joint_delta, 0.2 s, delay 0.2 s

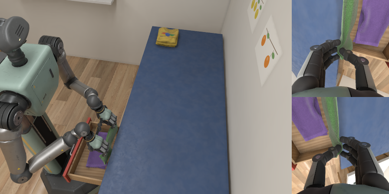R joints -7 23 -34 131 6 -97 37, 398 -135 866, 34 -3 -94, 94 -3 34, 2, tips 0 -6 143, 23 8 145, 0 14 147, -23 6 144. L joints -4 12 -34 125 -22 -98 56, 404 57 866, 36 -2 -93, -93 4 -36, 3, tips 0 6 142, 23 -8 145, 0 -14 147, -23 -7 145. Torso joints 797. Base. Camera 718 -686 2071, -8 64 -77, 99 13 0

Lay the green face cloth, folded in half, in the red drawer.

R487498503453503554494498t500506497i500498499m500491497r500500499 L514526477450502552531497t500494497i500502499m500509497r500501499 B500500500
